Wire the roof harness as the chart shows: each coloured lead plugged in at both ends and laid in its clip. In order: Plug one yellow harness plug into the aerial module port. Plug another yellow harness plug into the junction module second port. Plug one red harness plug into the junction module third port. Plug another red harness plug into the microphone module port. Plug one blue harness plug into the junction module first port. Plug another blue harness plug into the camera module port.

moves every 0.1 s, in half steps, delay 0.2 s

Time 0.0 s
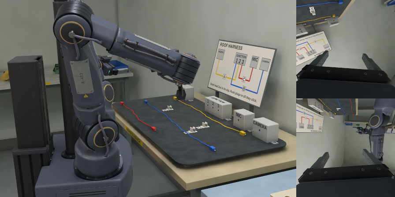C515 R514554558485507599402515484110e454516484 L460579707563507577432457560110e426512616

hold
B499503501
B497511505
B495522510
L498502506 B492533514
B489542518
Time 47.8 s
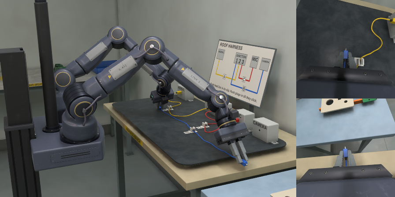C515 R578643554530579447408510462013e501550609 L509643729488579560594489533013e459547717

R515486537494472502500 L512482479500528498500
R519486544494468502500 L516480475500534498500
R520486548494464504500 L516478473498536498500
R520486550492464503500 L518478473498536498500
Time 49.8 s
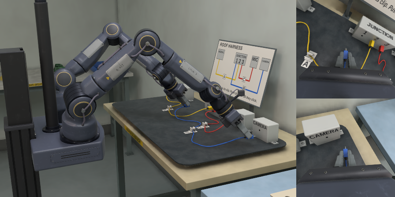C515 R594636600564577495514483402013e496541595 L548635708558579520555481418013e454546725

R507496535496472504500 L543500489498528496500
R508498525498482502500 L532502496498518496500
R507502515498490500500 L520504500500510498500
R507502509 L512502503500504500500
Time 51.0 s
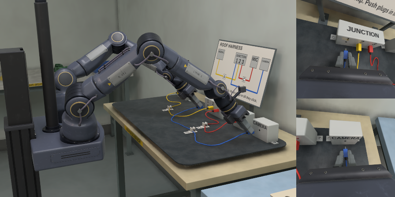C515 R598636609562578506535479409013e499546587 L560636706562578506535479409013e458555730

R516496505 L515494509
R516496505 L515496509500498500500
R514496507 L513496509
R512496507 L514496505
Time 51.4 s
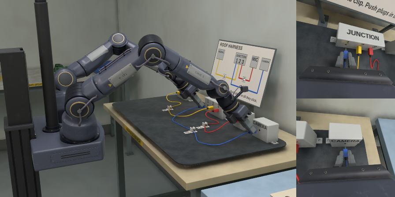C515 R601636610562578506535479409013e501548587 L563635708562578506535479409013e459558730

R512496505 L512498505
R514496505 L514498507
R517496507 L516498507
R521496508 L519498507
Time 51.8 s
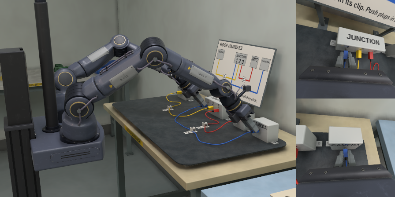C515 R603636611561579506535479409013e502550588 L565635709562579506536479409013e460560729

R523498510 L521498510
R519498507 L519498509
L516498507
R512498505 L510498505
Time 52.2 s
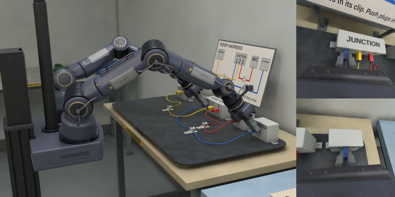C515 R605636611561579506535479409013e503553588 L567635709561579506536479409013e462563729

R506498502 L504498502
R500498500 L498498500
R496498498 L494498498
hold
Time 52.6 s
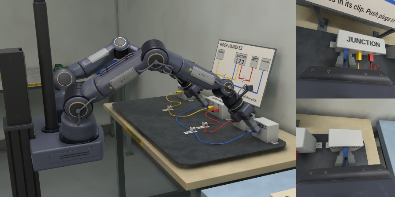C515 R605636611561579506535479409013e503551588 L567635709562579506536479409013e461561729

L494498500
hold
hold
R496498500500500500515 L494498500500500500515
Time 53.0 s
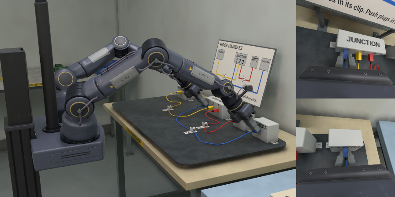C515 R605636611562578506535479409013e502551588 L567635709562578506535479409013e461560729

hold
hold
R498496500
hold
hold
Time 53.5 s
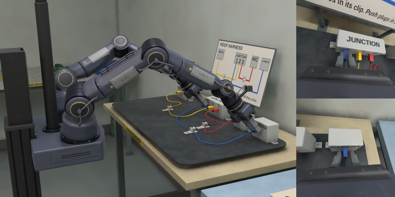C515 R604636611562578506535479409028e502550588 L567635709563578506535479409013e460560729

hold
hold
hold
hold
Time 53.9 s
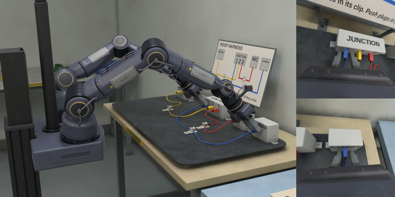C515 R604636611562578506535479409028e502551588 L566635709562578506535479409028e460560730

R492490497 L492490497
R480474495 L483474493
R463454489e471460482 L465452487
R445434482e454442474 L445434480
R430426475500500500532e438432471 L430428473500500500532
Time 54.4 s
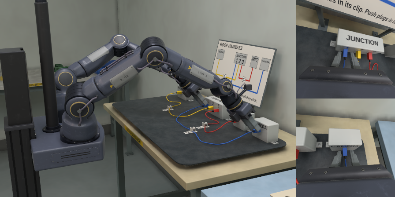C515 R602632610562578506535479409028e498545586 L564631708562578506536479409028e457555730

R420428470e428432471 L420430470
R416436470e426438470 L416436470
R416438470e422444468 L416438468
R416438470 L416440468
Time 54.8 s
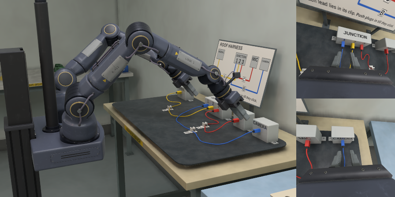C515 R584616604562578506535479409036e483530579 L547615702563578506535479409046e444540730

R418442470 L416442468
R426448472 L426448470
R438454477 L438456475
R453466482 L453466482
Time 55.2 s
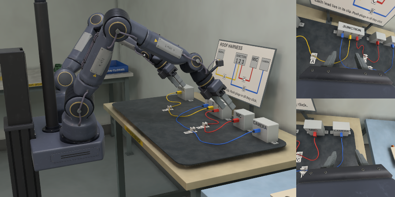C515 R568603597562578506535479409060e465521573 L529603695563578506535479409060e430529729

R469480490 L471478490
R482488495 L484488495
L492496497
hold
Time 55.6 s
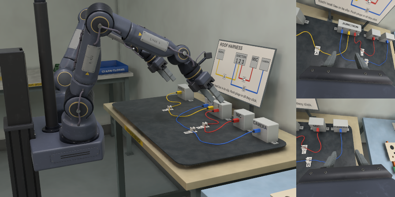C515 R561599595562578506535479409060e456518570 L523598692562578506535479409060e424525728

hold
hold
hold
hold
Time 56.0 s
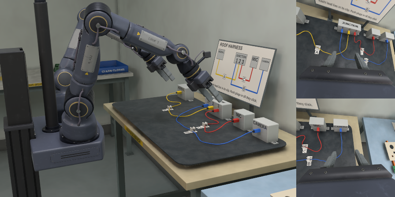C515 R560598594562578506535479409060e456518570 L522598692562578506535479409060e423525727

hold
hold
hold
hold
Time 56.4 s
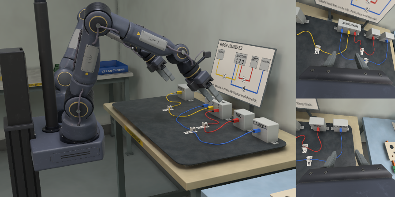C515 R560598594562578506535479409060e456518570 L522598692562578506535479409060e423525727

hold
hold
hold
hold
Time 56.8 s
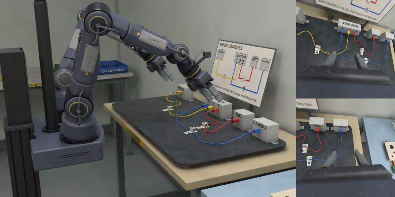C515 R560598594562578506535479409060e456518570 L522598692562578506535479409060e423525727

done
